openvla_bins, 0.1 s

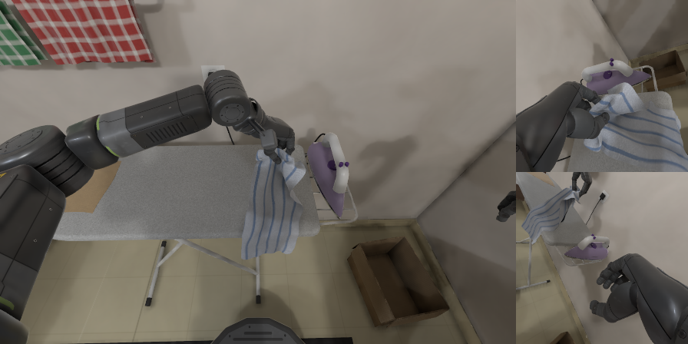R 497 101 438, -17 48 86, -62 -73 29, 29, tips 15 25 125, 21 69 125, 4 69 125, -12 69 122, -28 71 109. L 44 -29 563, 0 66 75, -84 40 -35, 0, tips 20 -52 120, 22 -65 125, 5 -41 121, -12 -51 122, -28 -53 109. Base. Head 0 49. Camera 1478, 0 -66 -75

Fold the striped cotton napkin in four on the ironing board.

128 128 128 128 128 128 78 128 128 128 128 128 128 128 128 128 128 128 128 128 128 128 128 127 134 128 121 120 0 128 128 128 128 128 128 128 128 128 128 128 128 128 128 128 128 128 128 128 128
